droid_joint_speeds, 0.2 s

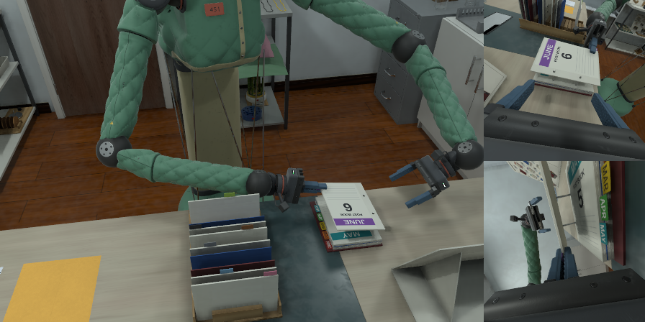R joints 30 30 -60 98 105 -16 22, 713 97 89, 35 93 -15, -3 -15 -99, 3. L joints 58 44 -71 66 129 -79 82, 856 283 128, -23 -81 -54, -96 27 0, 110. Torso joints 779. Base. Camera 1575 -504 1012, -74 28 -62, 38 92 -3

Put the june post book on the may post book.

[-0.19, -0.11, 0.18, -0.14, 0.13, -0.14, -0.33, 1.00, 0.00, 0.00, 0.00, -0.01, 0.00, 0.00, 0.00, 0.00, 0.000, 0.000, 0.000, 0.00]
